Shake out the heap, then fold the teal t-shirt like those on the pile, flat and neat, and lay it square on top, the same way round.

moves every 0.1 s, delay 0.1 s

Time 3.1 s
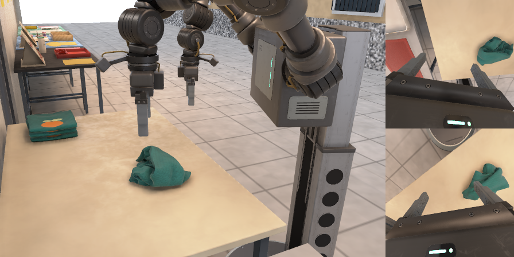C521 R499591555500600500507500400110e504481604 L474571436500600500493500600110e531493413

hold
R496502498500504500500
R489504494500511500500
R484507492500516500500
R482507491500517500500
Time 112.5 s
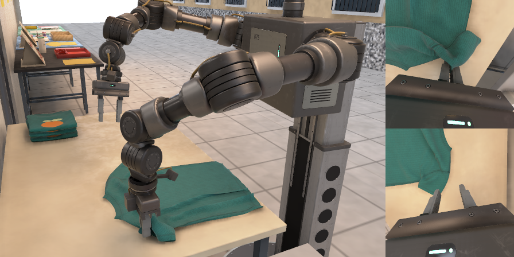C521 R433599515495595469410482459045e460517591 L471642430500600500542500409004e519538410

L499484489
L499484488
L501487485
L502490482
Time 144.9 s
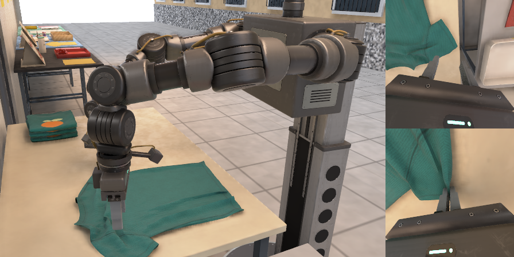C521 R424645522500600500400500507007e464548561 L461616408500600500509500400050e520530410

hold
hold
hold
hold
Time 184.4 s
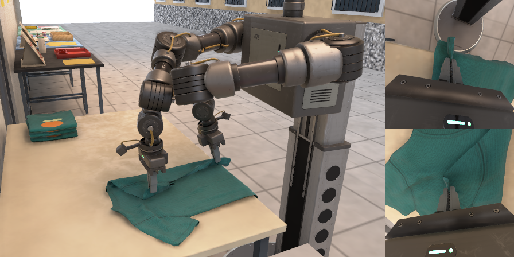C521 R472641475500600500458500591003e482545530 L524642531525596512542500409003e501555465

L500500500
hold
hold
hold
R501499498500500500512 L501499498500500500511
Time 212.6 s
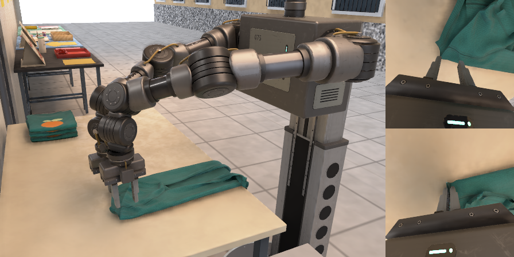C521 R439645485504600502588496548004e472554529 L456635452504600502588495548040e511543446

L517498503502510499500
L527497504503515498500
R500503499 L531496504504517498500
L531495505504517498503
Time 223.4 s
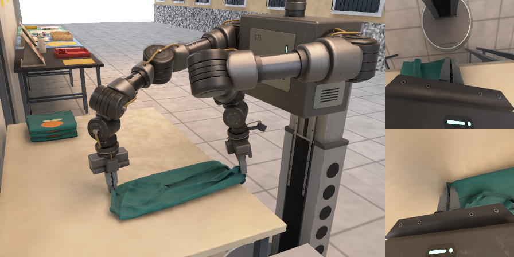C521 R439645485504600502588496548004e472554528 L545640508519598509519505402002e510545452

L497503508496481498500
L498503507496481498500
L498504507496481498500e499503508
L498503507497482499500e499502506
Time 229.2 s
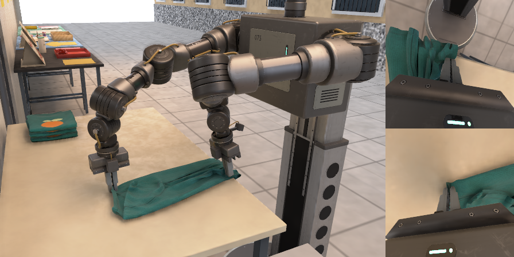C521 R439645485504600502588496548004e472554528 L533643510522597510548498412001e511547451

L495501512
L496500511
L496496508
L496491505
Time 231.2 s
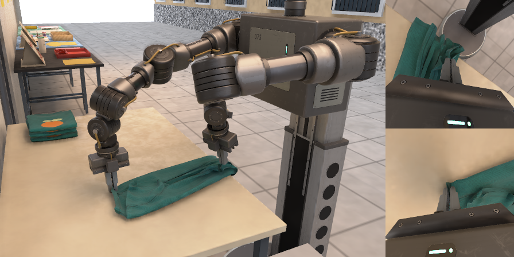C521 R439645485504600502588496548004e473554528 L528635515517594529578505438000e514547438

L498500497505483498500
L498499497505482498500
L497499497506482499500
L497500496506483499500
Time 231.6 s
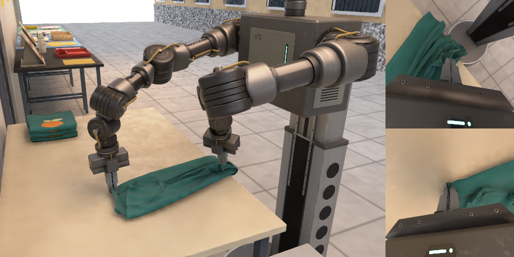C521 R439645485504600502588496548004e473554528 L528634514511591540591507460000e519551428

L498500497506483498500
L498500497505483498500
L497499497505483498500e512508482
L496499496505483499500
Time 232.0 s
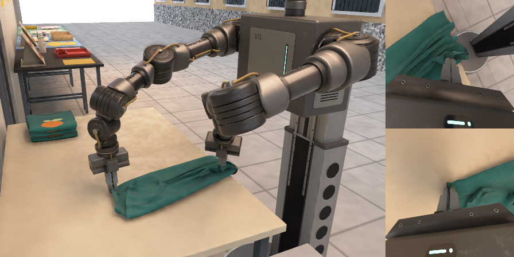C521 R439645485504600502588496548004e473554528 L527634513502588548598507483000e525556420

L497499496505482499500
L497500496505482498500
L497500495506483498500
L497500495506483498500
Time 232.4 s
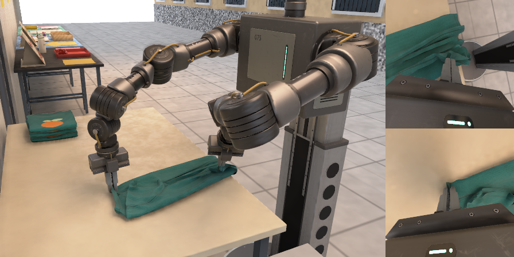C521 R439645485504600502588496548004e472554528 L526634511491584553600505508000e531561413

L497499495505482499500
L496499496505482499500
L496499496505483499500
L497500496505484498500
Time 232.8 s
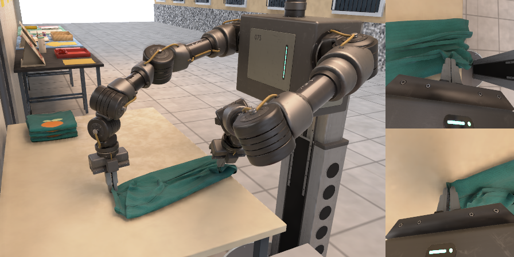C521 R439645485504600502588496548004e472554528 L524634509479580556594502533000e538567408

L498500497503490499500
hold
L499500500500499500500
hold
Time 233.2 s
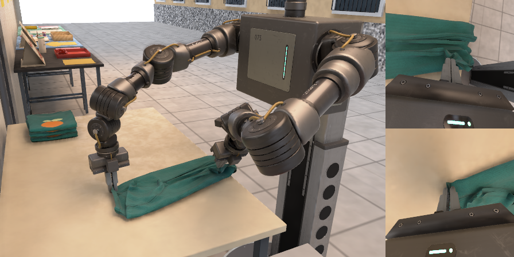C521 R439645485504600502588496548004e472554528 L524634509475579556591500542000e540569407

hold
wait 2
L499505499
L498509498
L498512498
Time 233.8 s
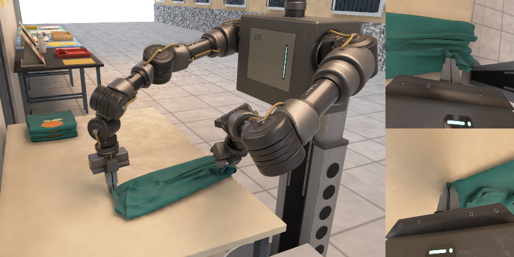C521 R439645485504600502588496548004e472554528 L524635508475579556591500542000e541570406

L497512498
L497512498e506508498
L497512498e506507498
L498513498e507509498
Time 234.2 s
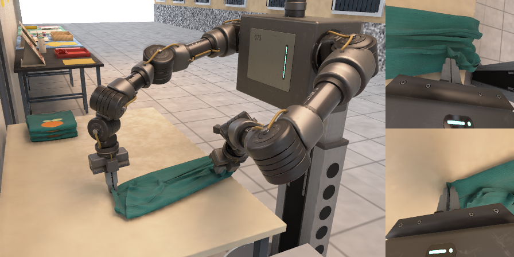C521 R439645485504600502588496548004e472554528 L523640508475579556591500542000e544574406

L499514499e508511499
L500510500e505508500
L500505500500500500500e502503500
hold
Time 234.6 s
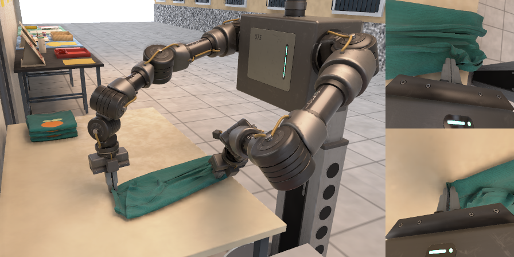C521 R439645485504600502588496548004e472554528 L523643507474579556591500542000e546576406

R499503500500500500500
hold
hold
R500503500 L502504496
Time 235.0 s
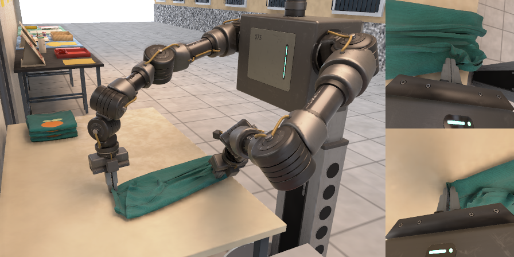C521 R439645485504600502588496548004e473554528 L523643507474579556591500542000e546576405

L504503493
L506503490
L506503490
L506503489
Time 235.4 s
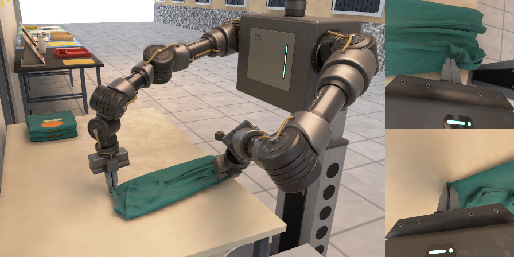C521 R439645485504600502588496548004e472554528 L525643504474579556591500542000e549577403

L506503490
L506503490
L507502490
L507502489
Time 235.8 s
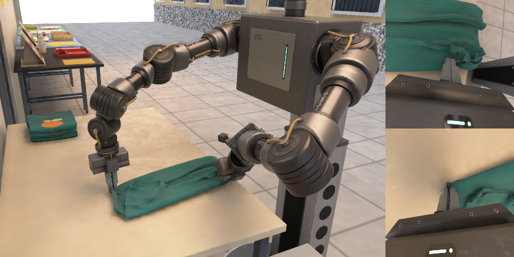C521 R439645485504600502588496548004e472554528 L527643501474579556591500542000e554576399

L506503489
L506503490
L506502490
L507502490
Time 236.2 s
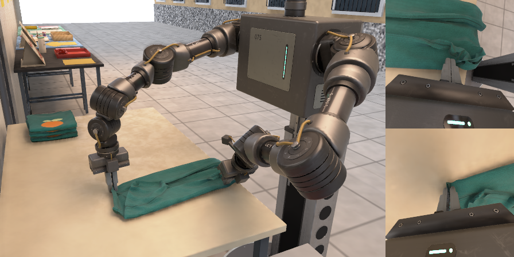C521 R439645485504600502588496548004e472554528 L529643497474579556591500542000e558576396

L506503489
L506502490
L506502490
hold
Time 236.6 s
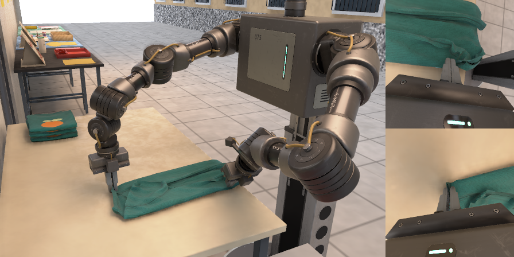C521 R439645485504600502588496548004e472554528 L532643493474579556591500542000e563575393

L502502497
hold
L501502499
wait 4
R500499500
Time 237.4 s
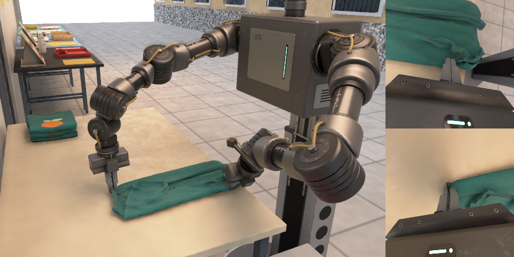C521 R439645485504600502588496548004e472554528 L532643493474579556591500542000e564575393

R500495500500500500532
hold
R499498500
hold
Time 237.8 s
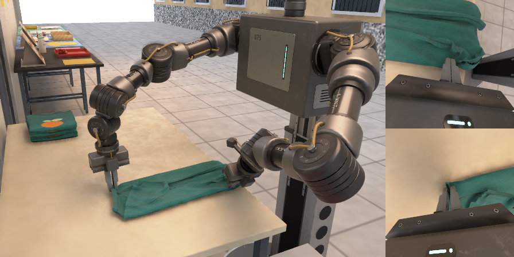C521 R439644485504600502588496548020e472553529 L532644493474579556591500542000e564575393

hold
hold
R500498500
R501487500
R501474501
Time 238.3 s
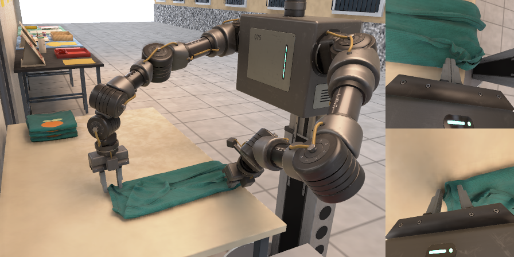C521 R439643485504600502588496548036e471551530 L532644493474579556591500542000e564575393

R502466501
R504468502e488471513
R517477508499501499500e481474528
R531487515497502499497e474478542
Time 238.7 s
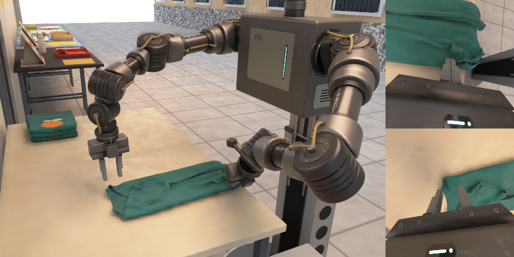C521 R441631485504600502588496548036e465540537 L532644493474579556591500542000e563575393

R538492519496502499500e476486545
R541492520496502499500
R541492519496502499500
R541492518496502498500
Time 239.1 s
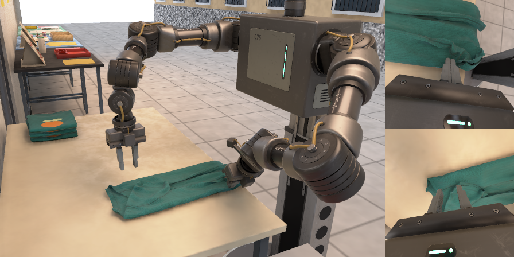C521 R456627493504600496589498545033e456536554 L532643493474579556591500542000e564575393

R540494518496502498500
R537494518496502499500e494499522 Le499501501
R525496512e497488511
Re502475497
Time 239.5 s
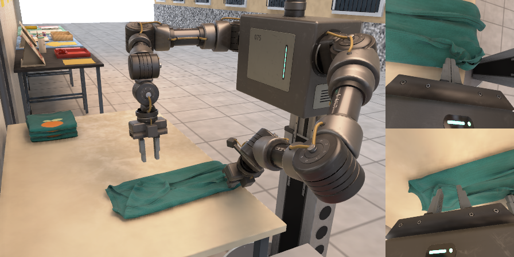C521 R471624500504599490590500543033e454535563 L532644493474579556591500542000e563575392

Re504470491
R499500498500500499500e506469489
R500501500e508469488
Re510469486
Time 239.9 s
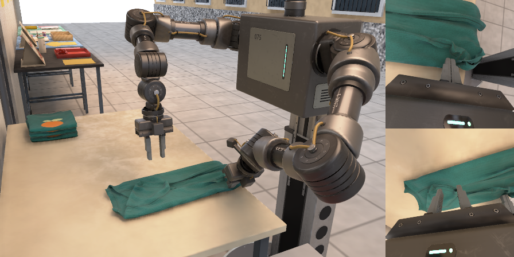C521 R472624500505599490590500543033e456523558 L532644493474579556591500542000e564575393

R503499502500500500497e510472487
R517496508498501499500e505482498
R531495514497501499500e500491507
R540497517496501499500e497498510
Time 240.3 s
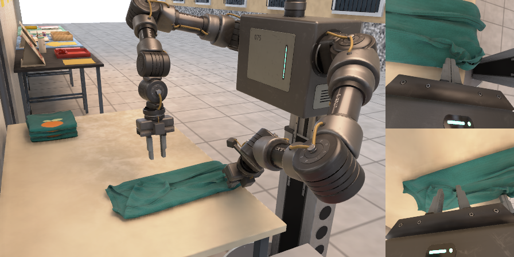C521 R476623502506599489591500542030e458514557 L532644492474579556591500542000e564575393

R542500515495500498500e497502507
R543502513495500498500
R542503513496500498500
R543503513496500497500
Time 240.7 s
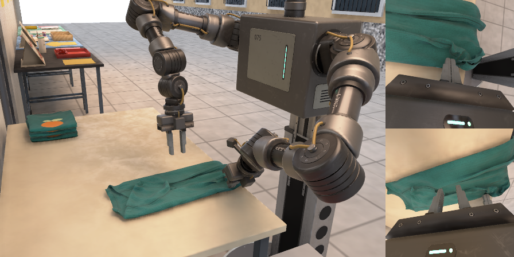C521 R493623509507598482591501542030e457516558 L532644493474579556591500542000e564575393

R542503514496500497500
R542502513495500498500e503509485
R540502513496500498500
R530501509497500498500
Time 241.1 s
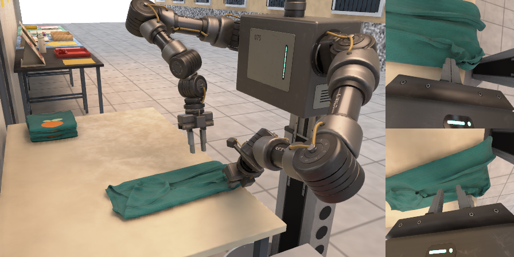C521 R511624514510597476591501541030e459520552 L532643493474579556591500542000e564575393

R520502506
R514501504498500499500e504503489
R515501504498499499500e508496484
R520502504499498498500e526472462
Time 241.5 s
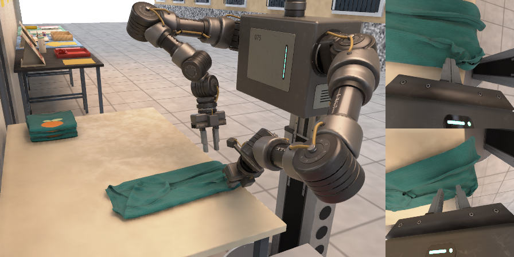C521 R519625517512596473591500541030e461522547 L532643493474579556591500542000e564575393

R516502504499499499500e547450443
R504500501e542458456
R497499500500501501500
hold
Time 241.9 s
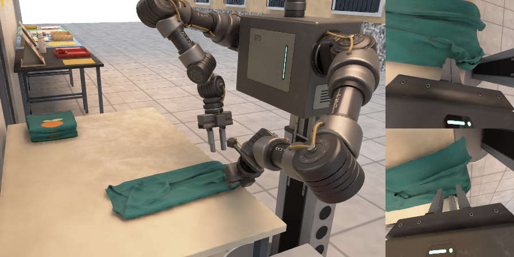C521 R524625518513595472591500542030e475507530 L533643492474579556591500542000e564575393

hold
hold
hold
hold
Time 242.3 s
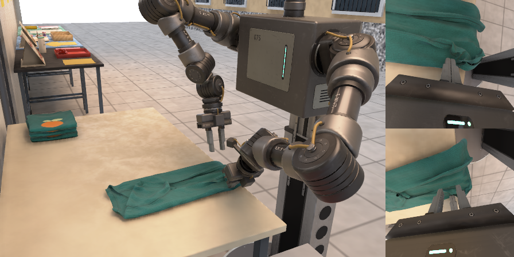C521 R523625519513595472591500542030e475507531 L532644493475579556591500542000e563575393

R501500500
hold
hold
hold
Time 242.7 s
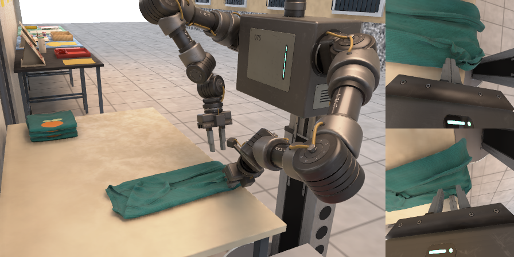C521 R523625518513595472591500542030e475507530 L532644493474579556591500542000e564575393

L500502500
R498499499 L498502499 B498500500
R496499498 L496502498 B496500500
R495499498 L495502497e496496500 B494500500
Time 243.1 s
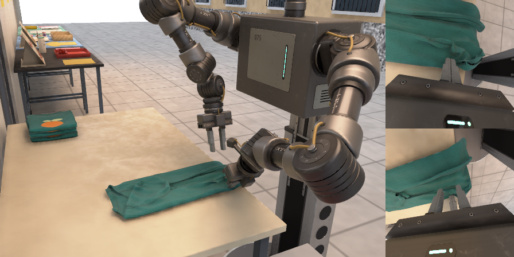C521 R523625518513595472591500542030e476507531 L532644493475579556591500542000e564575393

R494500497 L493502496e496495500 B493500500
R491500496 L491502495e496495500 B491500500
R489500495 L490502495 B489500500
R488500494 L488502494 B487500499
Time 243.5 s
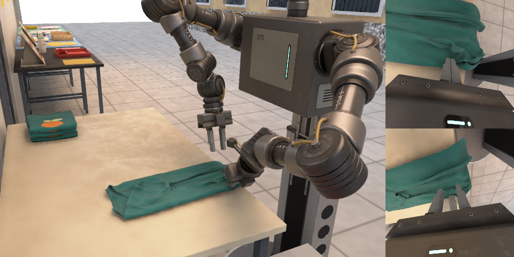C521 R523625518513595472591500542030e477506536 L532644493475579556591500541000e566572394

R487499493 L487502493 B486500499
R486499493 L486502493 B485500500
R485500493 L485502493 B485500500
R485500493 L485502493 B484500500
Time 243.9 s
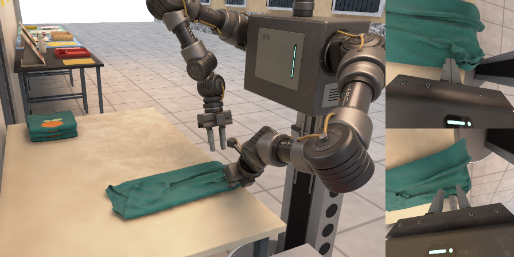C521 R523625518513595472591500542030e480505543 L532644493474579556591500541000e571570397

R485500493 L485502492 B484500500
R485500493 L484502492 B484500500
R485500493 L485502493 B484500499
R485500493 L485502493 B484500499
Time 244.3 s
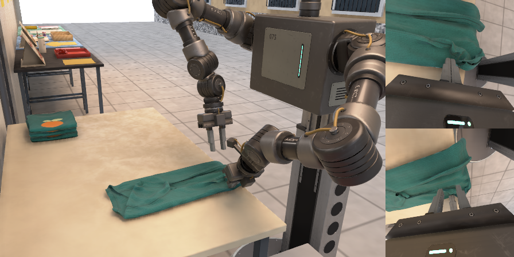C521 R524625519513595472591500542030e485504550 L532644493475579556591500541000e575569400

R485500493 L486502493 B485500500
R487500493 L487502494 B487500500
R488500494 L488502495e494496502 B488500500
R489500495 L490502495e494495502 B489500500
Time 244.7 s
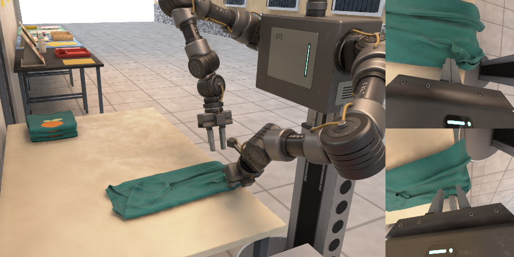C521 R524625519513595472591500542030e489503555 L532644493475579556591500541000e579567403

R490500496 L491502496 B491500500
R493500497 L493502497 B493500500
R494500497 L494502498 B494500500
L496502498
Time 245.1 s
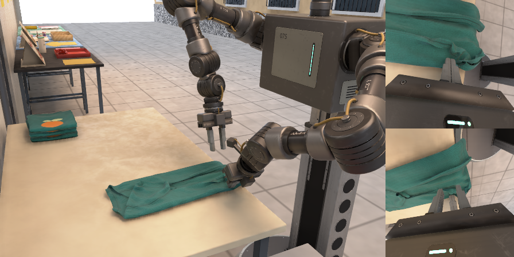C521 R523625519513595472591500542030e491503558 L532644493475579556591500541000e581566404

B499500500
R499501500
hold
hold
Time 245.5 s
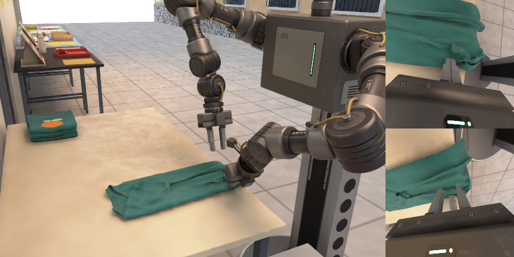C521 R523625519513595472591500542030e491503558 L532644493475579556591500541000e581566405

hold
L500500500500500500500
R500500499500500500503 L500498500
R501501498e497504502 L500492499
R501502497499500500504e494508505 L500487498
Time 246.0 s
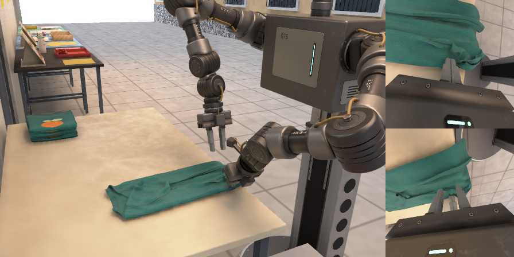C521 R523625518513595472591500542033e491504558 L532642492475579556591500541000e581565404

R502502497e493510506 L499484497
R502502496499500499500e494509505 L495486497
R503502492499500499500e496509502 L486491494
R504503490499500499504e497510499 L478496492
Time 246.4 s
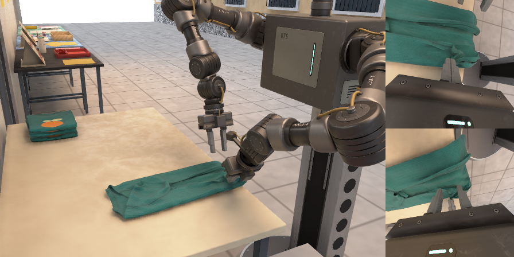C521 R524626516513595471591500542034e488508560 L530637491475579556591500541000e580561403

R506504489e498511496 L474498491
R505503490499500500500e498511497 L473498491
R505503490e498511497 L472499490
R506504488498500500504e497514498 L476502492
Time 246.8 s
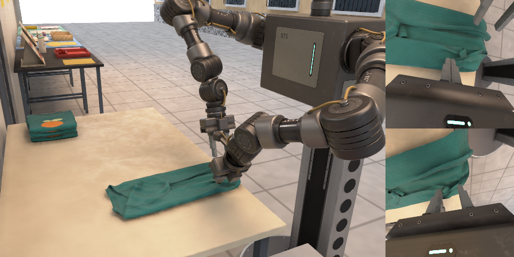C521 R526627512514594470591500542038e488512559 L519636487475579556591500541000e576559405

R507507483497500499500e494521500 L483511495
R508509481497500498500e493527501 L491518498
R507510483e494527500 L497519500
R506508489499500500500e497522498 L499513500
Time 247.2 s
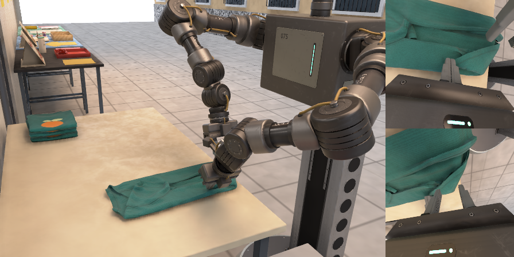C521 R529631505516593467591500542042e486522559 L514642486475579556591499541000e574562408

R503504495 L500506500
R501501499
hold
hold
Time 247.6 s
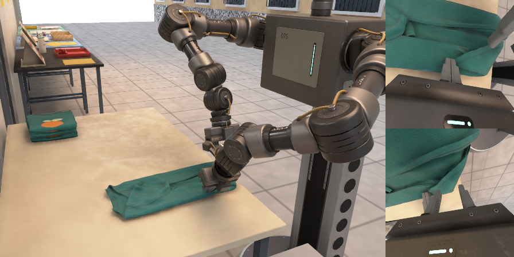C521 R530632504515593466591500542042e485524558 L514643486475579556591500541000e574562408

hold
L501501500
hold
R499500500
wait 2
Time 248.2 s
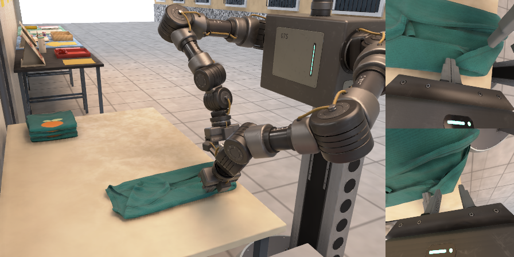C521 R530632504515593466591500542042e485524558 L514643485475579556591500541000e574562408

hold
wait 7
R498495505e496502509 L503494500
R496490509e492502518 L505487501
R494487512e491497522 L507482501
